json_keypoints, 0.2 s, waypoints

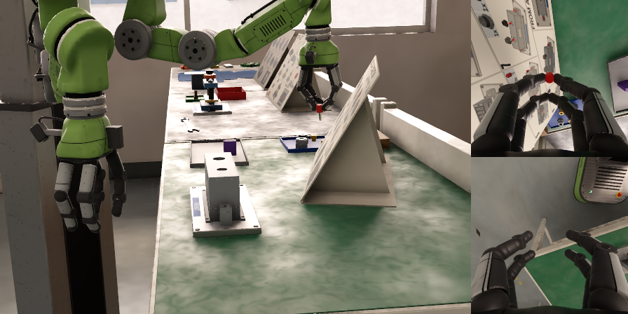R 316 -470 109, 0 0 -100, -11 99 0, 52, tips 18 -34 147, 18 34 146, -18 34 147, -18 -33 146. L 482 231 168, 4 7 -100, -100 3 -4, 8, tips 18 12 146, 18 -12 146, -18 -6 146, -18 4 146. Base. Camera 843 -1201 412, -37 90 -24, 93 37 -3
{"right": {"points": [316.3, -470.5, 229.0, 320.0, -505.7, 108.8, 311.9, -434.3, 109.2], "thumb": [18.4, -33.7, 146.8], "index": [18.4, 34.2, 146.4], "middle": [-18.4, 34.1, 147.0], "ring": [-18.4, -33.4, 146.2]}, "left": {"points": [477.2, 221.8, 287.7, 467.7, 231.1, 167.6, 495.6, 230.4, 168.6], "thumb": [18.5, 11.5, 146.1], "index": [18.4, -12.4, 146.2], "middle": [-18.4, -5.6, 145.6], "ring": [-18.4, 4.5, 145.7]}, "base": [0.0, 0.0, 0.000]}

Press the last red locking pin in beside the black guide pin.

{"right": {"points": [316.1, -469.1, 229.4, 320.4, -504.7, 109.4, 311.8, -434.0, 109.3], "thumb": [18.4, -33.0, 145.9], "index": [18.4, 33.7, 147.1], "middle": [-18.4, 34.0, 147.0], "ring": [-18.4, -33.8, 146.3]}, "left": {"points": [482.3, 159.8, 277.8, 476.0, 170.9, 158.1, 494.8, 164.2, 158.1], "thumb": [18.5, -4.6, 138.5], "index": [18.4, 11.9, 134.5], "middle": [-18.4, 15.7, 133.4], "ring": [-18.4, -17.6, 132.6]}, "base": [0.5, 0.4, -0.001]}
